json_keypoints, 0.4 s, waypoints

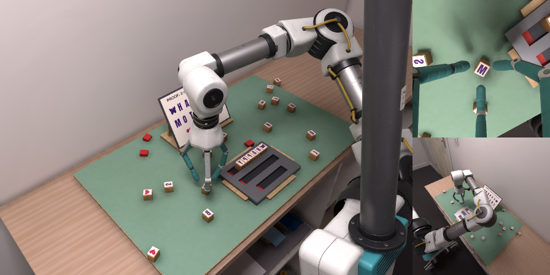R 485 6 58, 0 0 -100, -93 -36 0, 40, tips 0 -26 200, 23 13 200, -22 12 199. Base. Camera 17 447 780, 54 -52 -66, -69 -72 0
{"arm": {"points": [484.4, 5.3, 178.4, 512.4, 16.2, 58.5, 456.8, -4.9, 58.3], "thumb": [0.0, -26.3, 199.9], "index": [23.2, 13.3, 199.9], "middle": [-22.2, 12.4, 199.0]}, "base": [0.0, 0.0, 0.000]}

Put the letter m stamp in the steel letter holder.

{"arm": {"points": [486.8, 5.6, 153.9, 514.7, 16.5, 34.0, 459.5, -4.5, 33.8], "thumb": [0.0, -25.9, 199.5], "index": [23.1, 13.3, 199.9], "middle": [-22.3, 12.5, 199.0]}}
